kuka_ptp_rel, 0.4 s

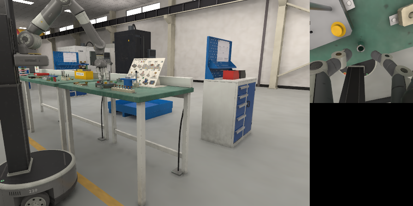R joints 23 36 18 115 -30 37 92, 540 -63 924, 0 0 -100, -3 -100 0, 41, tips 0 -33 176, 30 124 157, 0 31 179, -30 125 157. Torso joints 840. Base. Camera 202 -1734 1065, 44 88 -20, 89 -45 0

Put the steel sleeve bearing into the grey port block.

PTP_REL {A1 -1.14, A2 2.35, A3 -1.48, A4 0.05, A5 -0.25, A6 -2.90, A7 1.64}
GRIP(39.9)
